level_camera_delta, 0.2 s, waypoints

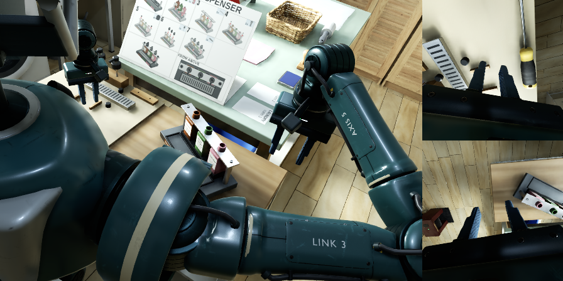R 233 460 471, 0 100 0, -92 0 38, 46. L -261 664 813, 0 100 1, -87 0 -49, 25. Base. Camera 1536, 11 69 72, 99 -16 0

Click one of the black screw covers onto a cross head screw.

R500500500 L526511530500532499500 B500500500
